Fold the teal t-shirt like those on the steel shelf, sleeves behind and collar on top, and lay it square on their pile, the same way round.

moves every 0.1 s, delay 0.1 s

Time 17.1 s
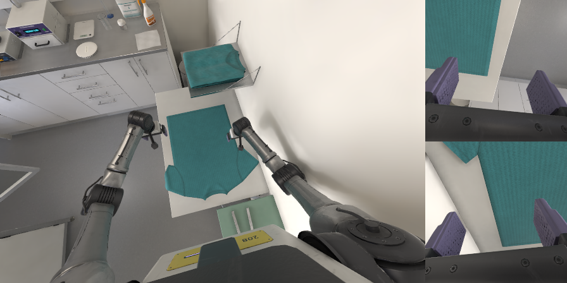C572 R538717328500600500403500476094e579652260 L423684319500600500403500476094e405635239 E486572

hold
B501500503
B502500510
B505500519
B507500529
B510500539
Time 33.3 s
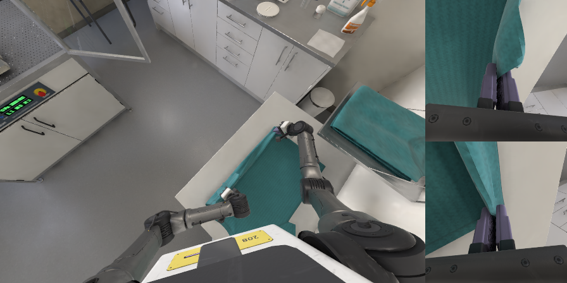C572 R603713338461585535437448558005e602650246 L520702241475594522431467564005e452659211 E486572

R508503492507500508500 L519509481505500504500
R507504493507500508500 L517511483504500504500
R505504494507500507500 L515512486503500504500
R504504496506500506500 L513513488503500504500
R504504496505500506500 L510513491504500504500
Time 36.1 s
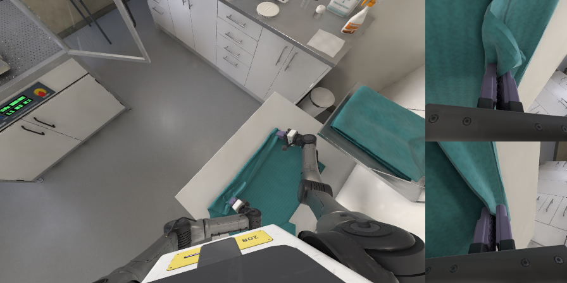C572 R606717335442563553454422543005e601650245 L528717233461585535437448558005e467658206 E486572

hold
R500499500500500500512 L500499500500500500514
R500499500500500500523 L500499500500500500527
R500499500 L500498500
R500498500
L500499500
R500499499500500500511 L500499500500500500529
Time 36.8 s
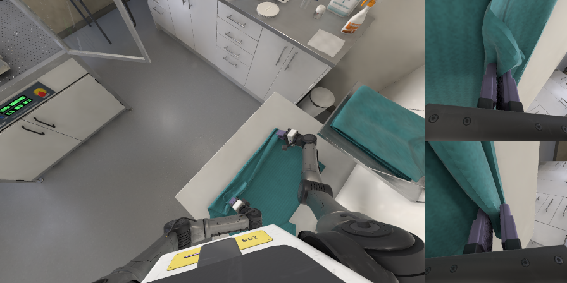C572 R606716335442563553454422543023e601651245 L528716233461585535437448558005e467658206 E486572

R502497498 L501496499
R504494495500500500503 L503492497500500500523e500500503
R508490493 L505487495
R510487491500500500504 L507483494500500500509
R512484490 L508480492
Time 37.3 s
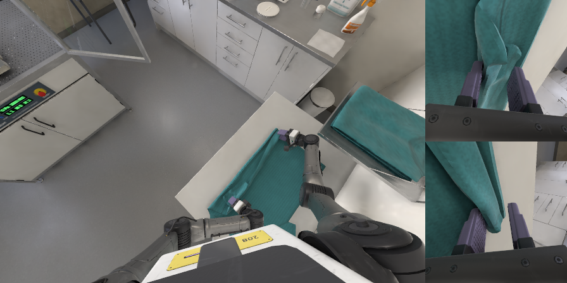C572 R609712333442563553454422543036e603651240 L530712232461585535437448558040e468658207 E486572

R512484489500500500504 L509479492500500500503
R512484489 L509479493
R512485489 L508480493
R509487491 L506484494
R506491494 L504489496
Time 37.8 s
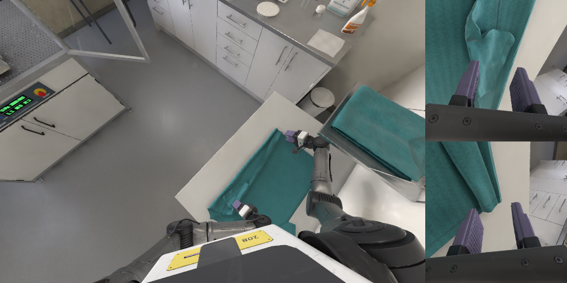C572 R615704327443563553454422543040e608650232 L534701228462586535437448558044e471658205 E486572

R503496497 L502494498
L500498500500500500503
hold
hold
hold
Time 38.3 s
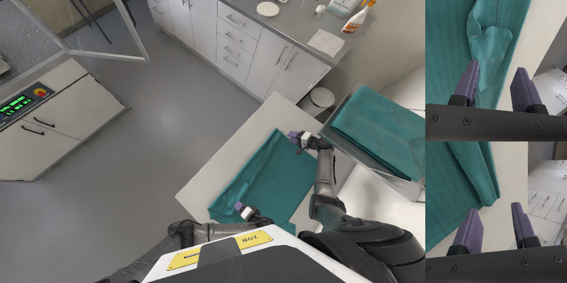C572 R616702326442563553454422543040e608649231 L535699227462586535437448558047e471658205 E486572

hold
R494500498501498499500 L494500502501498500500
R489499496501495498503 L486500505501495499500
R484500495501494497500 L480501507501493498500
R483501495501493496500 L479501508501493498500
R481500494501492496500 L477501509501492497500
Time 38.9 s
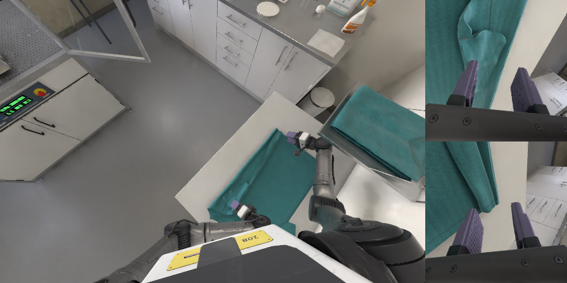C572 R611702324441564549448423538041e607650228 L529699229461586533432449553047e465659204 E486572

R481499493501492496500 L475501510501491497500
R478500492501491495500 L472501511501491497500
R476500492502490495500 L471501512501490497500
R475500492502490495500 L469501512501489497500
R474500491502489495500 L467501513501489497500
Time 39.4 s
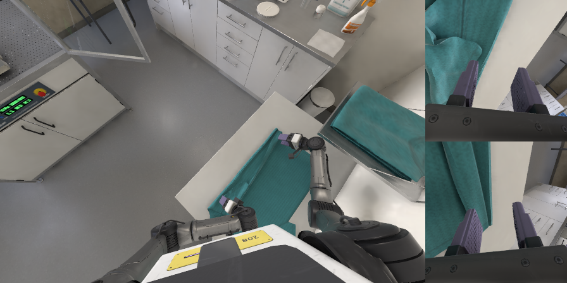C572 R600702320440568541436428526043e606651224 L514699235461588527421453539047e452660203 E486572

R472500490502488494500 L465501514501488497500
R471500490502488493500 L463501514501487496500
R470500490502488493500 L462502515501487496500
R469500489502487493503 L460502515502486496500
R468500489502486493500 L459501516502486496500e470495496
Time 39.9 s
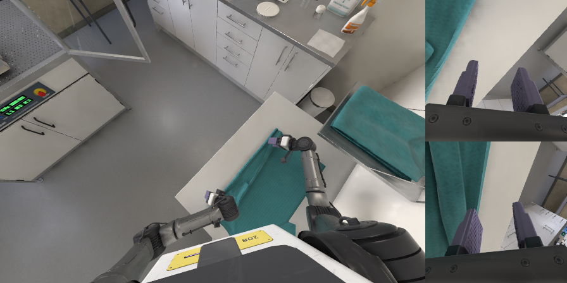C572 R584702314441574531424436508043e605652220 L495700243462590520411458519047e437659199 E486572

R467499489502486493500 L458501517501485496500e470494496
R466499489502486493500 L456501518502485495500e472493495
R466500488502485492500 L456502517502485495500e472493493
R465500487502485492500 L455502517502484495500e474492494
R464500488502485492500 L455501519501484495500
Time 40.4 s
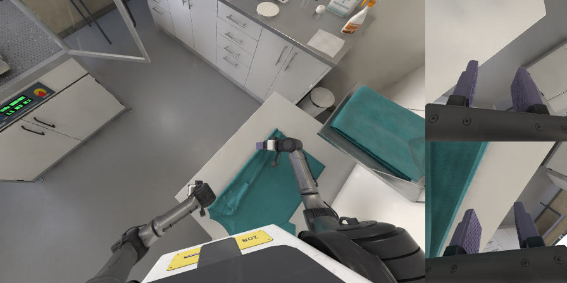C572 R566702308445582518416448484046e603652220 L471701252465593512406466491047e421656196 E486572

R464500488502485492500 L454501519501484495500
R464499488502484492500 L454501519502484495500
R464499487503484492503 L454502518502484496500
R464500488503485492500 L454502519502484496500
R464500488502485492500e486506509 L455501519502484495500
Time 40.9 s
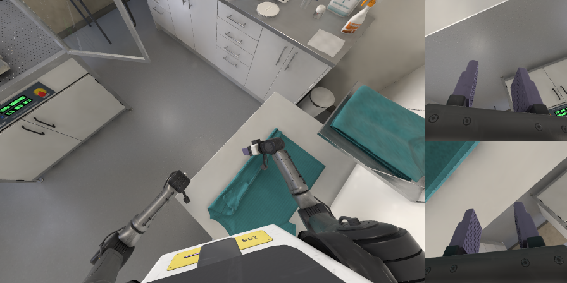C572 R547702301455589508418462457046e599654223 L447702262471596505411475462047e410651194 E486572

R465499488502485492500e484506510 L454501518502484495500
R466499489502485493500 L455501518502484495500
R466500489502485493500 L456501518501484495500e486492505
R466500489502485492500 L458501518501485495500e487492507
R467499489502486492500 L457501518502486496500
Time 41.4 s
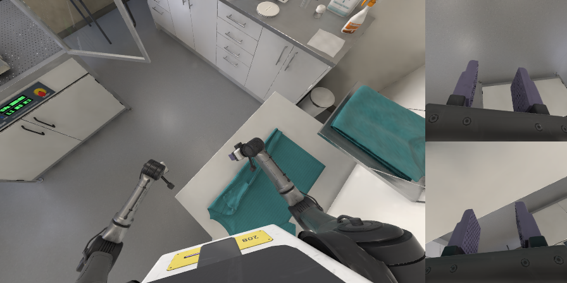C572 R528702295467594501429476434049e590657229 L422702271480598500424485437047e403647195 E486572

R468499489502486493500 L459501517502486496500
R470500490502487493503 L461501516501486496500
R471500491502487493500 L462500517501486496500
R471499491502487494500 L463501516502487496500
R473499491502488494500 L465501515502488496500
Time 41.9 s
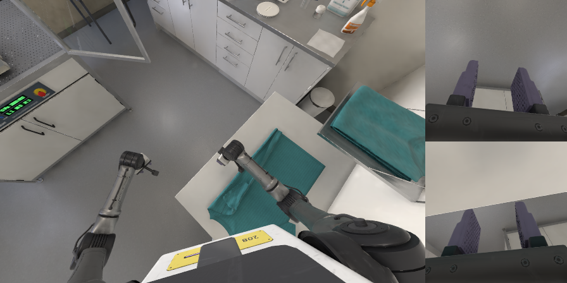C572 R511702289481598498445488417052e580658236 L400703280488599499443492418047e399645201 E486572

R475499492501489494500 L467501513501488497500
R476499493501490494500 L469500514501489497500
R477499493502490495500 L471500513501490497500
R479499493502491495500 L474500511501490497500
R481500493501492495500 L475501510501491498500
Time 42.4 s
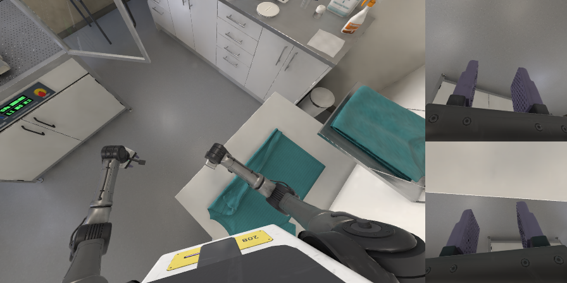C572 R498701285492600499462496408052e570659242 L383703287495600499461497408047e398642209 E486572

R482499495501492496500 L477501510501492498500
R484500495501493497500 L479500509501493498500
R485499496501494497500 L482500508501494498500
R488500496501495497500 L485500507501494498500
R493499498500497498500 L491500504
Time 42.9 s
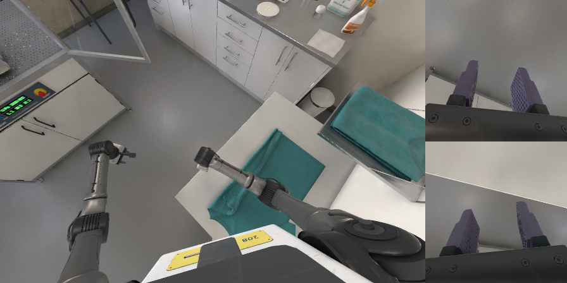C572 R489701282499600500474500403052e562658245 L372704292500600500474500404047e396640217 E486572

L497500501
hold
hold
hold
Le505503501
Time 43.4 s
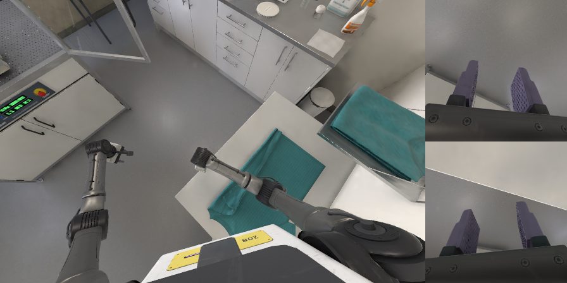C572 R488701282500600500476500403052e561658245 L371704293500600501475501403047e396639217 E486572

L500500500e512508503
Le517510504
Le518510505
Le515508505
hold
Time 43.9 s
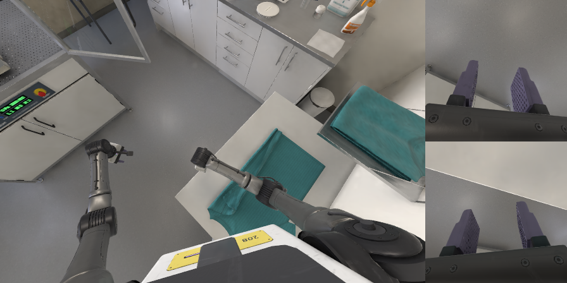C572 R488701282500600500476500403052e561658245 L370704293500600501475501403047e404644219 E486572

hold
hold
R500501500 L500501501
R500507500e500507498 L500507501e500507500
R500515500e500516498 L500514500e500516500
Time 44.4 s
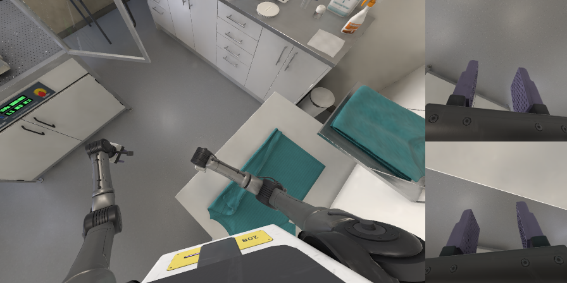C572 R488701282500600500476500403052e561658245 L370704293500600501475501403047e404644220 E486572

R500520500e500521499 L500520499e500521499
R500518500e500519500 L500519499e500520500
R500512500e501514500 L500512500e500514500
L500504501
hold
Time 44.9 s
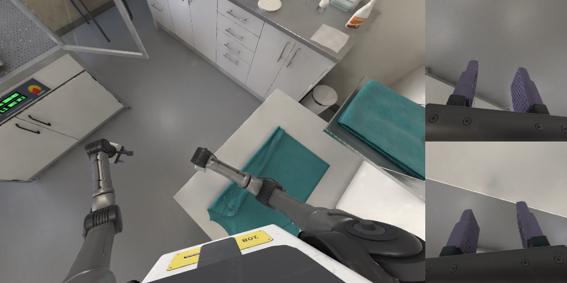C572 R488701282500600500476500403052e561658245 L370703293500600500475500403047e404644219 E486572

hold
R500501500
hold
B500500499
B500500496
B500500491
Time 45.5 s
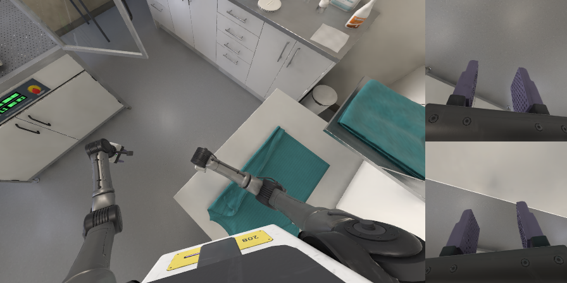C572 R488701282500600500476500403052e561658245 L370704293500600500475500403047e405644220 E486572

B500500485
B500500480
B500500474
B500500469
B500500464
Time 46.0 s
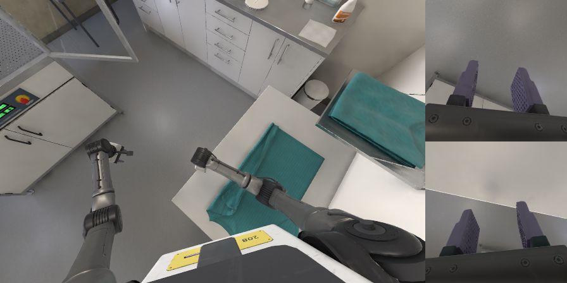C572 R488701282500600500476500403052e561658245 L370704293500600500475500403047e405644220 E486572

B500500459
B500500454
B500500450
B500500445
B500500441
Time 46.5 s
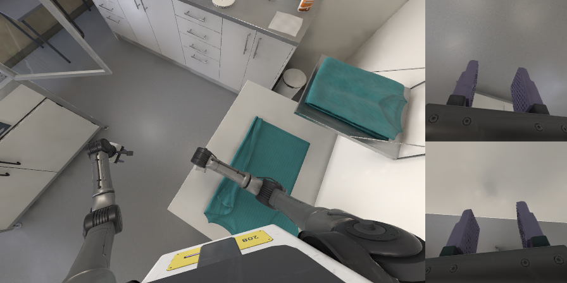C572 R488701282500600500476500403052e561658245 L370704293500600500475500403047e405644220 E486572

B500500437
B500500433
B500500430
B500500427
B500500424
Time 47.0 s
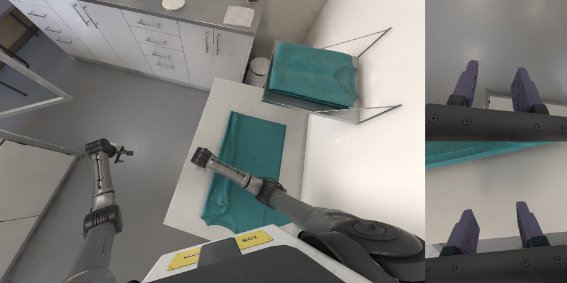C572 R488701282500600500476500403052e561658245 L370704293500600500475500403047e405644220 E486572

B500500421
B500500419
B500500417
B500500416
B500500414
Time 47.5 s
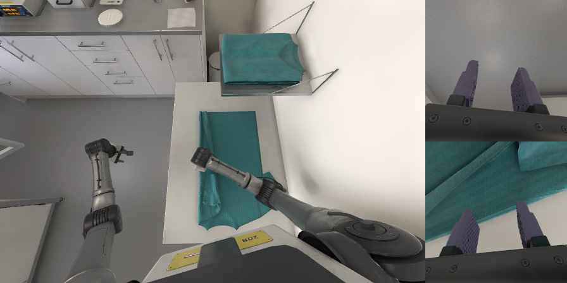C572 R488701282500600500476500403052e561658245 L370704293500600500475500403047e405644220 E486572

B500500414
B500500414
B500500413
B500500413
B500500414
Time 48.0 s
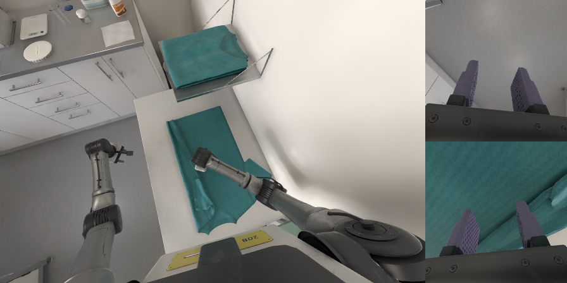C572 R488701282500600500476500403052e561658245 L370704293500600500475500403047e405644220 E486572

B500500415
B500500416
B500500417
B500500420
B500500422
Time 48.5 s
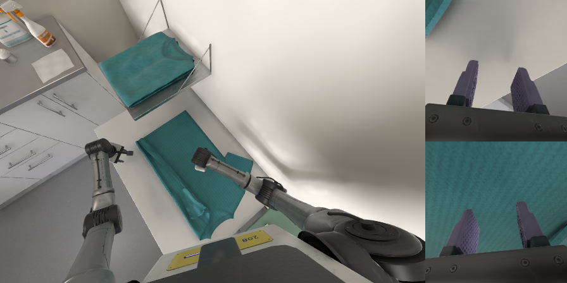C572 R488701282500600500476500403052e561658245 L370704293500600500475500403047e405644220 E486572

B500500424
B500500427
B500500431
B500500435
B500500438
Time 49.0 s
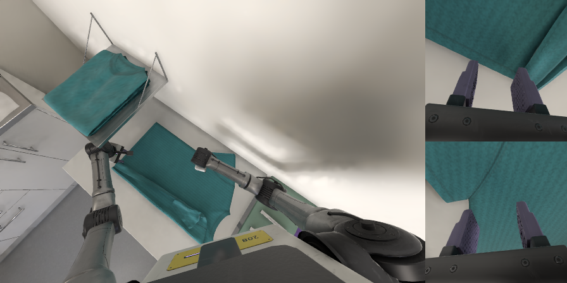C572 R488701282500600500476500403052e561658245 L370704293500600500475500403047e405644220 E486572

B500500441
B500500445
B500500450
B500500455
B500500460
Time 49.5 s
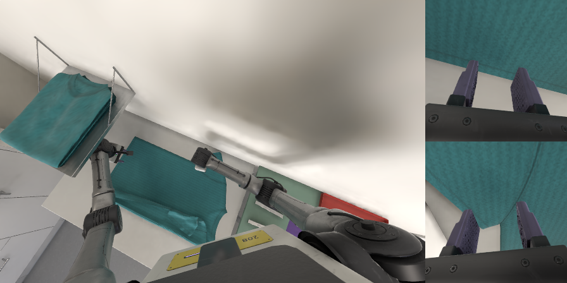C572 R488701282500600500476500403052e561658245 L370704293500600500475500403047e405644220 E486572

B500500465
B500500470
B500500475
B500500481
B500500486
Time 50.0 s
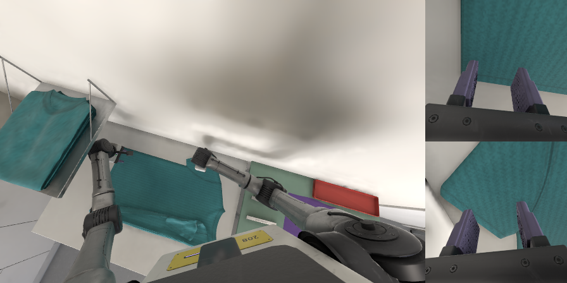C572 R488701282500600500476500403052e561658245 L370704293500600500475500403047e405644220 E486572

B500500492
hold
hold
hold
hold
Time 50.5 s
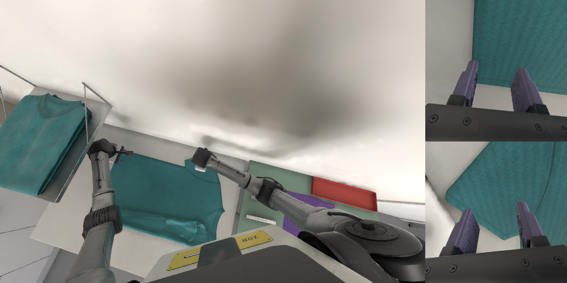C572 R488701282500600500476500403052e561658245 L370704293500600500475500403047e405644220 E486572

hold
R501503501 L500502500
R503507503 L500505501
R505512505 L500509502
R507516507 L500512503
R507518507500501500500 L500514502500501500500
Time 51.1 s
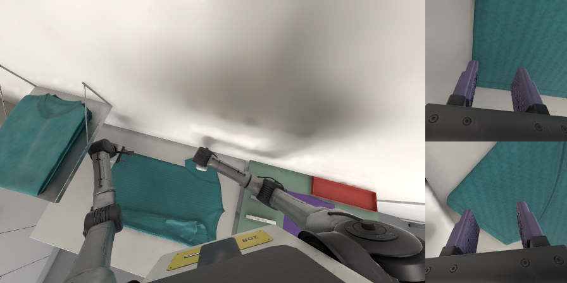C572 R490706284500600500476500403052e562658245 L370707294500600500475500403047e405644222 E486572

R507517507 L500513502
R505513505 L500510502
R503509504 L499506502
L500503501
L500501500
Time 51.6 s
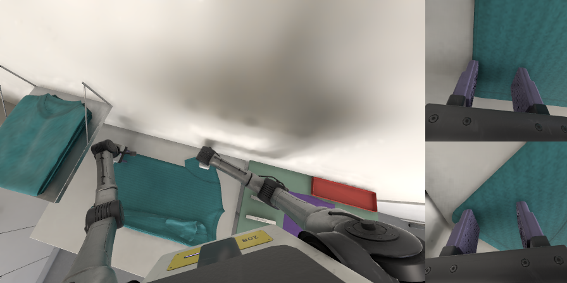C572 R492712286500600500475500403052e563658246 L370712295500600500475500403047e406643224 E486572

R500500500
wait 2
R500501500 L500501500
R500503500 L500503500
R500503500 L500504500
R500503500 L500503500
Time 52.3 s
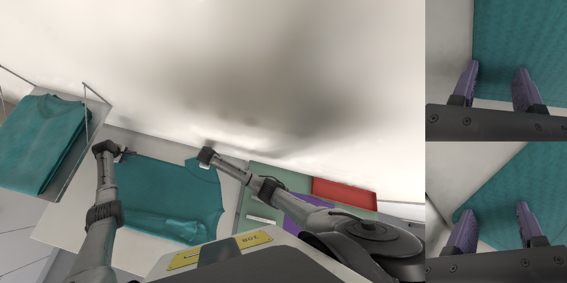C572 R492713286500600500475500403052e563658246 L370713294500600500475500403047e406643225 E486572

R500503500 L500503500
R500504499 L500503500
hold
hold
L500503499500500500500
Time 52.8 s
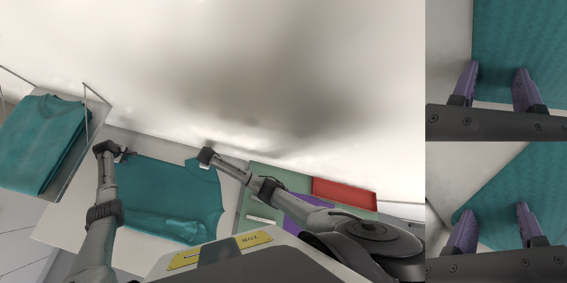C572 R492714286500600500475500403052e563658246 L370713295500600500475500403047e406643225 E486572

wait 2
R500503498500500500490 L500503498500500500491
R499503496500500500490 L499503496
R499503494500500500490 L499503494500500500490
R499503493500500500490 L499503493
R500503493500500500490 L500503495501500500490
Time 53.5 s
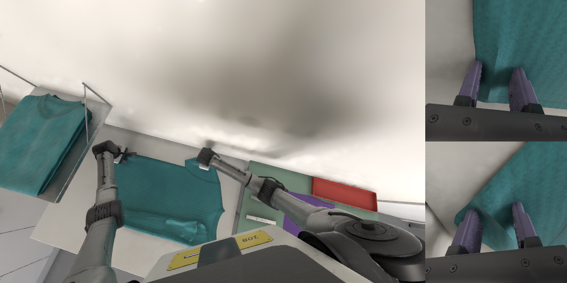C572 R492713285500600500475500403039e563658245 L370713293500600500475500403037e406644224 E486572

R500503494 L500503495
R500503494500500500490 L500503495500500499492
R500504494500500500490 L500504494
R500503495500500500494 L500503495500500500495
R500503494 L500503494
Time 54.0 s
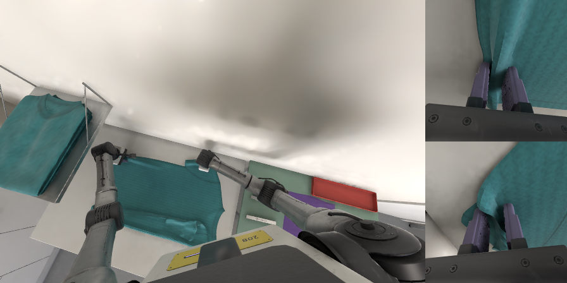C572 R491713283500600501475500403018e563658243 L369713292500600500475500403016e406644222 E486572

R500503494499500499492 L500504495500500500494
R500504493 L500504494
R500504495500500500496 L500503495500500500496
R500503494 L500504494
hold
